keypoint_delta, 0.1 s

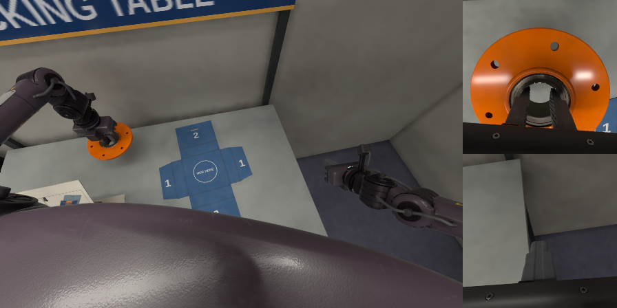R 326 619 294, -11 71 70, 99 0 15, 0. L -444 648 395, 0 100 3, 100 0 8, 25. Base. Head 12 62. Camera 772, 0 88 47, 100 0 0

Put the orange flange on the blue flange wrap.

R501500499499499500499499500 L511494498535500500465500498 B500500500
